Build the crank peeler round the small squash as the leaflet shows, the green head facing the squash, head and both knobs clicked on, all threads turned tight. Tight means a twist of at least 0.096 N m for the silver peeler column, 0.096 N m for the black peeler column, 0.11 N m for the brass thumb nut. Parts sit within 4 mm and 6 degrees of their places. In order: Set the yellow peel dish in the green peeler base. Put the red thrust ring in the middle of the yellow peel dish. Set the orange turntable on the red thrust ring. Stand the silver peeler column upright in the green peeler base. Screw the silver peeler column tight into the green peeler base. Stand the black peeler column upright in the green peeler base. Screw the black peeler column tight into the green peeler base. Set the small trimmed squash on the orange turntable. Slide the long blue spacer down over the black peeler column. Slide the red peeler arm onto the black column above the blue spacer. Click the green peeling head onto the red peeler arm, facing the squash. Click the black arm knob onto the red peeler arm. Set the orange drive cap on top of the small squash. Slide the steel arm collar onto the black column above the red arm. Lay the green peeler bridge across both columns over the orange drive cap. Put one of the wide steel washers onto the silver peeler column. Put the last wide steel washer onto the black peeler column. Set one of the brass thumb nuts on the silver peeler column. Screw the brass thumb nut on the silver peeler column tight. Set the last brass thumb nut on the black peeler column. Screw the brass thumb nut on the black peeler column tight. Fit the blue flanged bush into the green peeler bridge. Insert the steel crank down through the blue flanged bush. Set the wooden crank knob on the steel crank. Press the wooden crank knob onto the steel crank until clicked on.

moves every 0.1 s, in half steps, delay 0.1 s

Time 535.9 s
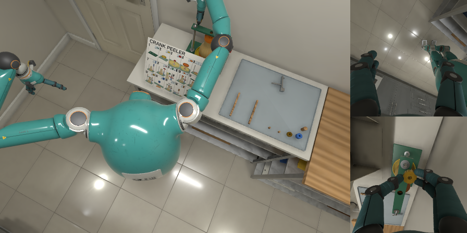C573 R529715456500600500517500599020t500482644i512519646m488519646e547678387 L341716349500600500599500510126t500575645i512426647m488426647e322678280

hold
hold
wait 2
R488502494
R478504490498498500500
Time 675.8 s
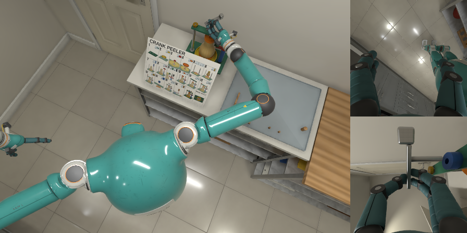C573 R541704439446503584503600499002t500490645i512509646m488508647e584682319 L338716279500600500593500536126t500575645i512426647m488426647e336678208

R494502496
R496504496500498496500
hold
hold
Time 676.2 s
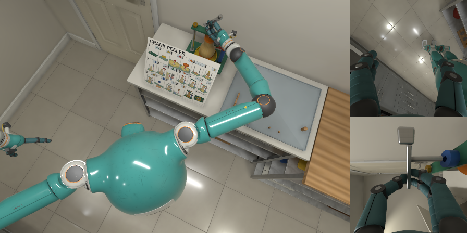C573 R540705438446507584509600497002t500490645i512509646m488508647e585682318 L338716279500600500593500536126t500575645i512426647m488426647e336678208

R498500500
hold
hold
hold
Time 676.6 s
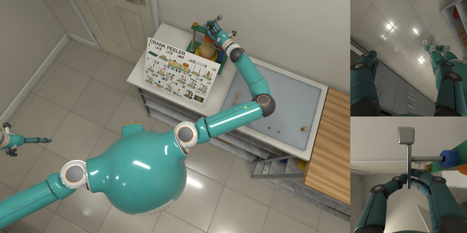C573 R540705438446507584509600497002t500490645i512509646m488508647e585682318 L338716279500600500593500536126t500575645i512426647m488426647e336678208

hold
R500502498
R500504498
R500506498
R500506500
R500508500
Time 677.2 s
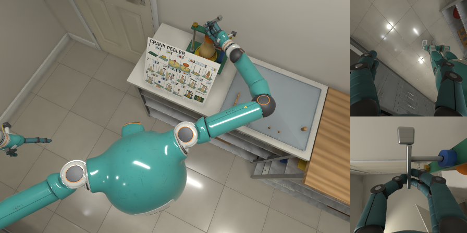C573 R540706438446507584509600497002t500490645i512509646m488508647e585682318 L338716279500600500593500536126t500575645i512426647m488426647e336678208

R500510500
R500510500
R502510500498502500500
R502510500
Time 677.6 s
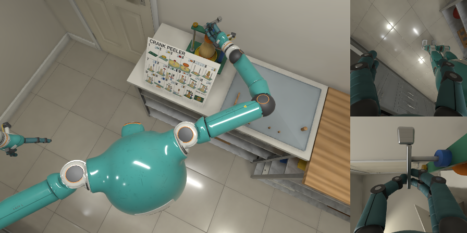C573 R540708438445507583509600497002t500490645i512509646m488508647e584682319 L338716279500600500593500536126t500575645i512426647m488426647e336678208

R502510500
R500510500
R500510500
R500510500
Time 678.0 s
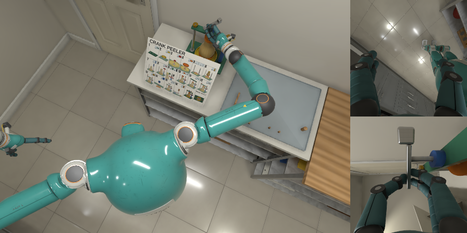C573 R540711438446508584509600496002t500490645i512509646m488508647e584682319 L338716279500600500593500536126t500575645i512426647m488426647e336678208

R500510500
R500510500
R500510500
R500510500
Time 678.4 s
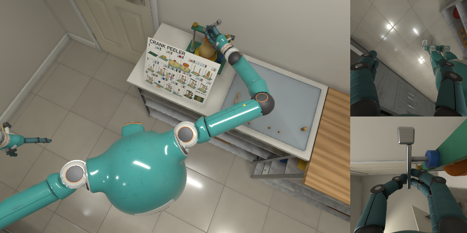C573 R540713438446508584509600496002t500490645i512509646m488508647e584682320 L338716279500600500593500536126t500575645i512426647m488426647e336678208

R500510500
R500510498
R498510498
R498510500
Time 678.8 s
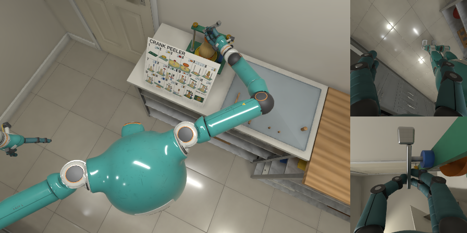C573 R540716438446508584509600496002t500490645i512509646m488508647e584682321 L338716279500600500593500536126t500575645i512426647m488426647e336678208

R498510500
R500510500
R498510498
hold
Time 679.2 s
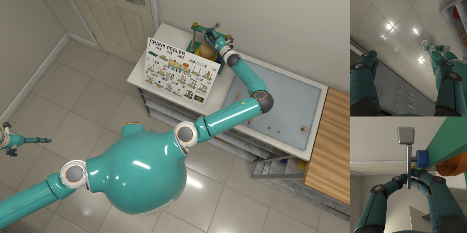C573 R540718438446508584509600496002t500490645i512509646m488508647e583682322 L338716279500600500593500536126t500575645i512426647m488426647e336678208

R498504500
R500504500
R500504500
R502504500
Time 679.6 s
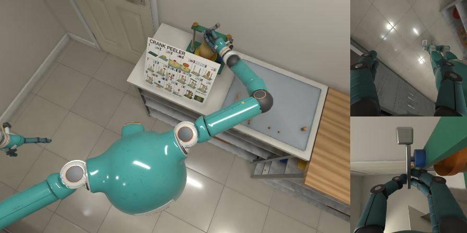C573 R540719438446508584509600496002t500490645i512509646m488508647e583682323 L337716279500600500593500536126t500575645i512426647m488426647e336678208

R502504500
R500504500
R500500500
R500498500500500500500
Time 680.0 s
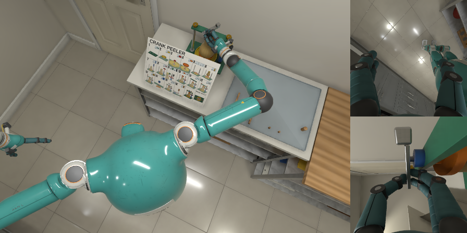C573 R540719438446508584509600497002t500490645i512509646m488508647e583682323 L337716279500600500593500536126t500575645i512426647m488426647e336678208

hold
hold
hold
hold
R502500500t500515493i500486493m500486494
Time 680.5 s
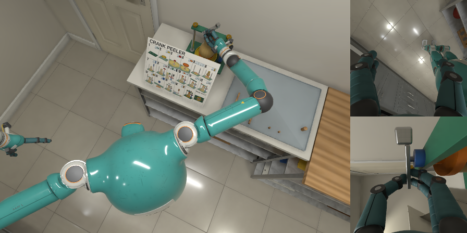C573 R540719438446508584509600497002t500490645i512509646m488508647e583682323 L337716279500600500593500536126t500575645i512426647m488426647e336678208

Rt500501500i500498500m500499500
Rt500499500i500501500m500501500
Rt500498500i500502500m500503500
Rt500497499i500503499m500503499
Rt500497499i500504499m500504499
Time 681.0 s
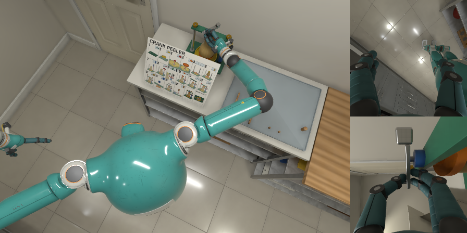C573 R540719438446508584509600497006t500487646i512511647m488510647e583682323 L337716279500600500593500536126t500575645i512426647m488426647e336678208

Ri500503500m500503500
hold
hold
hold
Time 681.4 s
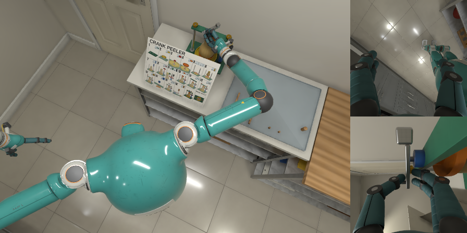C573 R540719438446508584509600497013t500484645i512514646m488514647e583682323 L338716279500600500593500536126t500575645i512426647m488426647e336678208

R504498492
R516496474
R526486460m500502500
R528464456t500500501
R522450466t500499501i500501501
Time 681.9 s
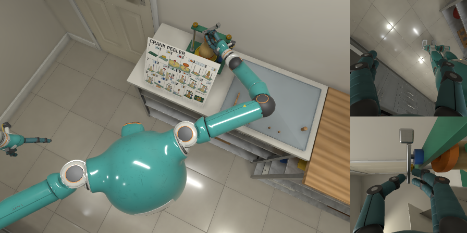C573 R543718433446508584509600497013t500484645i512514646m488514647e585683317 L337716279500600500593500536126t500575645i512426647m488426647e336678208

R510448484
R502456496i500501500
R500468500
R500480500
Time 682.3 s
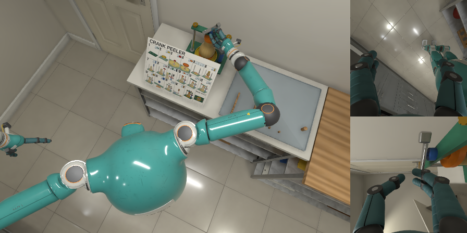C573 R546707429446508584509599496015t500484646i512515647m488516647e587681308 L337716279500600500593500536126t500575645i512426647m488426647e336678208

hold
hold
hold
hold
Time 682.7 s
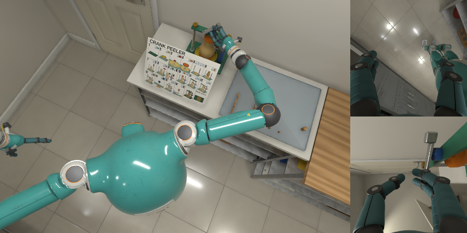C573 R546705429446508584509600497015t500484646i512515646m488516647e587681308 L338716279500600500593500536126t500575645i512426647m488426647e336678208

B500499499
B498496497
B496490493
R504500500 B494484488
B492479484
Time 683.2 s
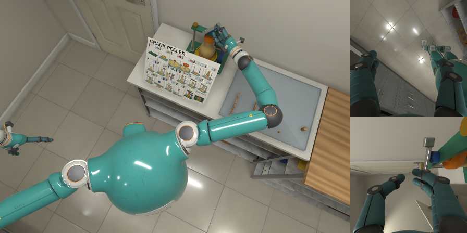C573 R553704427448508585509599496015t500484646i512515646m488516647e592681305 L342716281501600500594500534126t500575645i512426647m488426647e339678210

B490475481
B489472478
B488468476
B487466475
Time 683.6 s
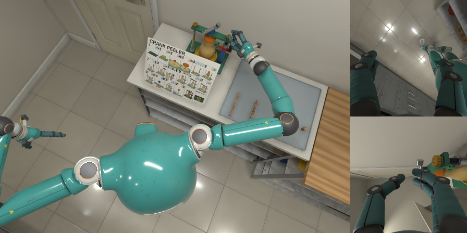C573 R573705421453508588509599496015t500484646i512515646m488516647e603681299 L354716288500600500596500528126t500575645i512426647m488426647e346678216

B486465474
B485464472
B486465473
B487466474
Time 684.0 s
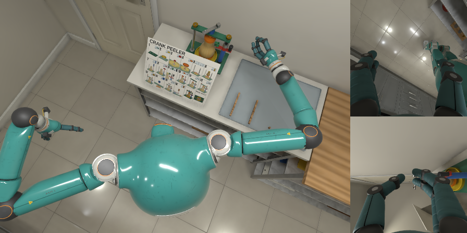C573 R603705411460508591509600495015t500484646i512515646m488516647e622681287 L373716295500600500598500520126t500575645i512426647m488426647e359678224

B488469476
B488472478
B490475480
B492479484
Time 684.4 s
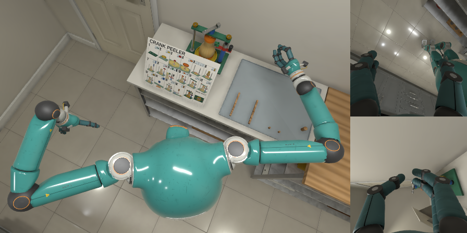C573 R628705400467508594508600494015t500484646i512515646m488516647e638681274 L390716301500600499599500513126t500575645i512426647m488426647e371678231

B494484488
B496489492
B498494495
R496498500
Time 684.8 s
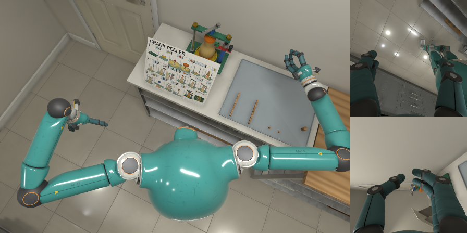C573 R639705394470508595508600494015t500484646i512515646m488516647e647681267 L399716303500600500599500510126t500575645i512426647m488426647e378678235

hold
hold
hold
hold
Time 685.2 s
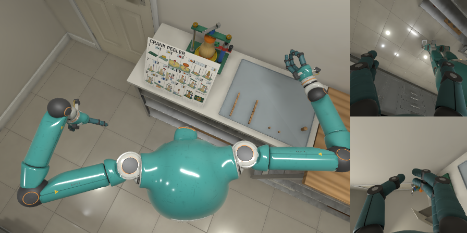C573 R639705394470508595508599494015t500484646i512515646m488516647e647681266 L398716304500600500600500510126t500575645i512426647m488426647e378678235

R502506490496504498500t500495500i500505500m500505500
R504512478490510498500t500489500i500511500m500511500
R506520464484516496500
R508528452480520496500t500493500
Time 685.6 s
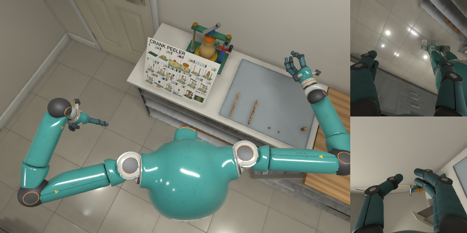C573 R640707391475513596509599489028t500477646i512522646m488522647e647680264 L398716304500600500600500510126t500575645i512426647m488426647e379678235

R510532446476524496500
R510534444474526496500
R510536442472526498500
R510536442472526500500
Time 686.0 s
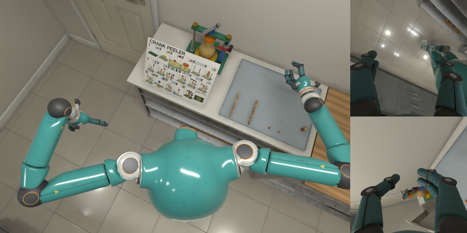C573 R642714379494531595508595470037t500473646i512526646m488527647e643675253 L398716303500600500600500510126t500575645i512426647m488426647e379678235

R512536444472526500500
R514534446474526502500
R516536448474526504500e466446494
R518536448474526504500e464444504
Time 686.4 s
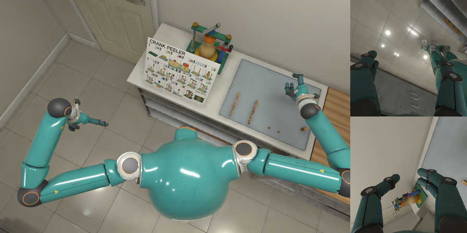C573 R646723365513551585497586449037t500472646i512526646m488527647e635663247 L399716303500600500600500510126t500575645i512426647m488426647e379678235

R520536450472526506500e466448510
R522534452474526508500e468452516
R526536454474526508500e472460520
R528536454474526510500e484476518
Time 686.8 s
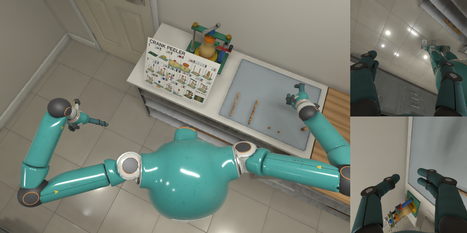C573 R651730355525566571484575436037t500472646i512526646m488527647e629655248 L398716304500600500600500510126t500575645i512426647m488426647e379678235

R528536456476526512500
R532534458476526512500
R534536460476526512500
R536536462478526514500
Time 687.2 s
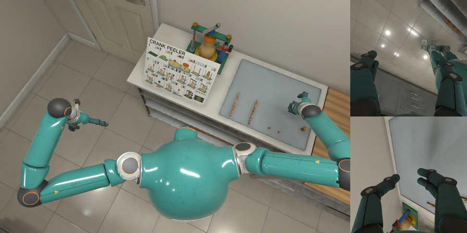C573 R658738345531580552464560429037t500472646i512526646m488527647e627650252 L398716303500600500600500510126t500575645i512426647m488426647e379678235

R538536462478526516500
R542536462478526518500
R544536466480526518500
R546536468482526518500
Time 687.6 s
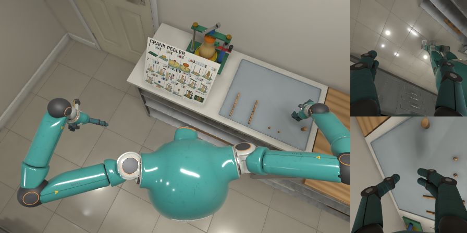C573 R666746336529590532444543429037t500472646i512526646m488527647e630652256 L398716304500600500600500510126t500575645i512426647m488426647e379678235

R548536468482526520500
R550536468482526520500
R550536470484526520500
R550536470486526520500
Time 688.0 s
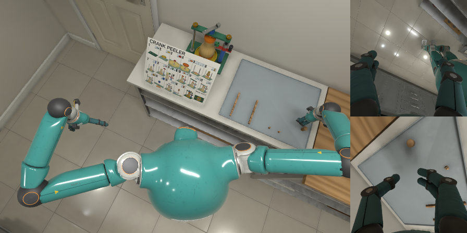C573 R677754328519597515425524438037t500472646i512526646m488527647e636659261 L398716304500600500600500510126t500575645i512426647m488426647e379678235

R548532472486524520500
R544528474488522518500
R534524480492516514500
R526520484494512512500
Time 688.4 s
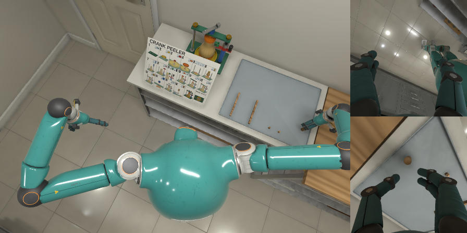C573 R687761322506600503413507451037t500472646i512526646m488527647e641667268 L399716304500600500600500510126t500575645i512426647m488426647e379678235

R518512488496510508500
R510506494498506504500
R506504496
R504504496500502502500
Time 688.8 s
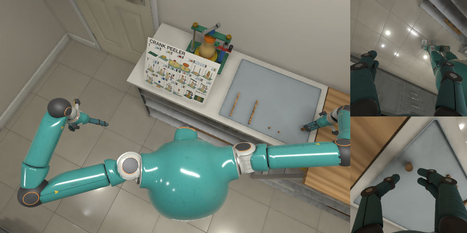C573 R690764320500600501410501456037t500472646i512526646m488527647e643671271 L398716304500600500600500510126t500575645i512426647m488426647e379678235

R504502498
hold
hold
R500500500
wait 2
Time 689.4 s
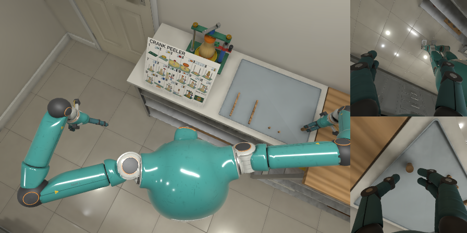C573 R690764319500600501410500457037t500472646i512526646m488527647e644671272 L398716304500600500600500510126t500575645i512426647m488426647e379678235

R500520498498502500500
R500538498
R500548498
R500544498
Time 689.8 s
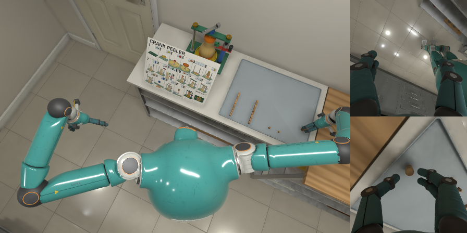C573 R690769319500600500410499457037t500472646i512526646m488527647e644673273 L398716304500600500600500510126t500575645i512426647m488426647e379678235

R498536500
R500526500500500498500
R500514500
hold
